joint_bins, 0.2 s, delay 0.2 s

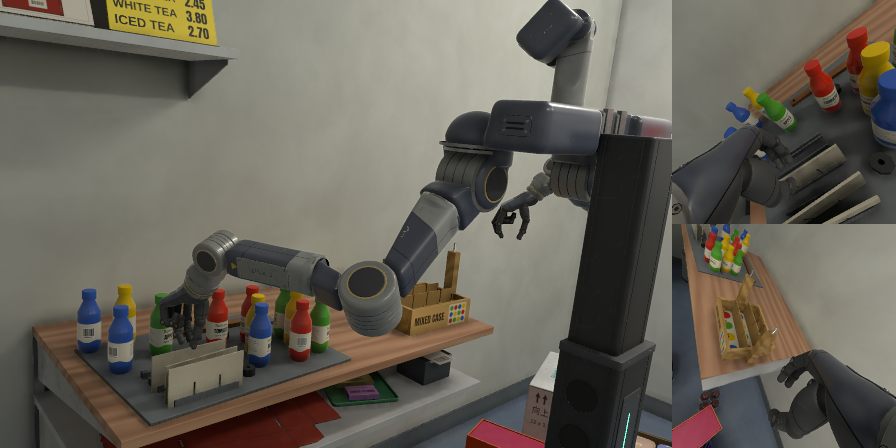R joints 92 63 -60 84 89 -93 -54, 390 -480 250, 0 0 -100, 78 63 0, 38, tips 15 21 124, 24 73 125, 7 73 125, -9 40 66, -21 39 60. L joints 87 54 -73 70 67 -57 -27, 469 545 103, 0 0 -100, -100 -3 0, 16, tips 15 -31 124, 24 -63 125, 6 -63 125, -10 -40 66, -21 -39 59. Torso joints 700. Base. Camera -504 1070 564, 72 -67 -19, -67 -74 8

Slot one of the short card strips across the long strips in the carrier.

128 128 128 128 128 128 128 101 128 128 128 128 128 128 128 128 128 128 128 128 128 128 128 127 125 128 125 127 131 124 3 128 125 128 128 131 128 128 131 128 128 128 128 128 128 128 128 128 128 128
